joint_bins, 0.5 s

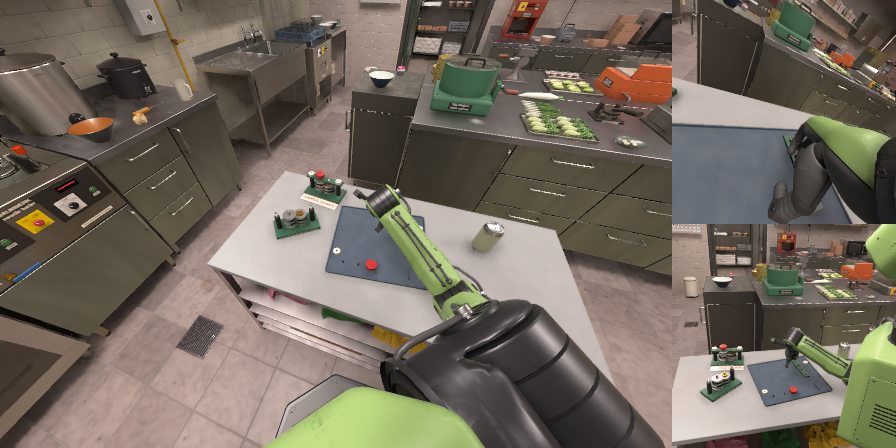R joints 12 35 106 -103 75, 479 -427 61, 9 2 -100, 24 -97 0, 27, tips 16 18 107, 16 76 107, 6 44 74, -10 41 66. Torso joints 578. Head -28 49. Camera 119 -38 633, 58 -31 -75, -48 -88 0

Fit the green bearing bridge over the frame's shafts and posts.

127 139 98 111 192 72 128 128 128 128 128 128 128 128 128 128 128 128 128 128 128
